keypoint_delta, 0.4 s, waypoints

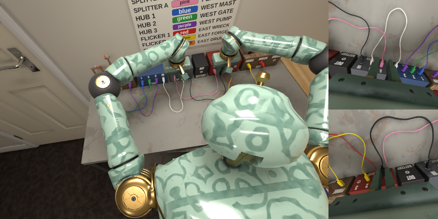R 221 609 564, -2 99 17, -99 0 -12, 11. L 3 587 521, -3 98 17, -99 0 -12, 24. Base. Camera 692, -8 86 51, 100 9 0

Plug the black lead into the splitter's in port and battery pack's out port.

R458503495488500499510500502 L500500500 B500500500
